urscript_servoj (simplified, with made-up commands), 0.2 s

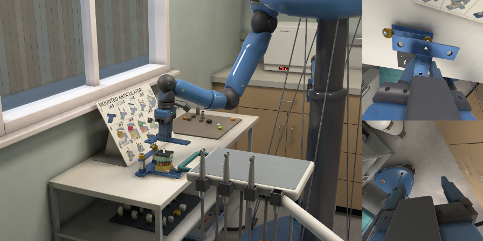R joints 45 -1 114 0 -114 -45, 319 -455 883, 0 0 -100, 0 -100 0, 94. L joints 85 24 92 1 -113 -55, 124 706 938, 2 3 -100, 50 -87 -2, 40. Torso joints 711. Base. Camera -1419 1698 1563, 79 -55 -29, -57 -82 -1
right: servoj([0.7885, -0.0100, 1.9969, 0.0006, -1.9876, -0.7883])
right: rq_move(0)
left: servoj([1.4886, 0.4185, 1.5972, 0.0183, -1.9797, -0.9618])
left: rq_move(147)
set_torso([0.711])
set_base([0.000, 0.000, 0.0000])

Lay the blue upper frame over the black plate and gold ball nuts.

right: servoj([0.7888, -0.0090, 1.9945, 0.0001, -1.9864, -0.7888])
left: servoj([1.5339, 0.5011, 1.4753, 0.0042, -1.9630, -1.0131])
left: rq_move(172)
set_base([0.000, 0.000, -0.0002])
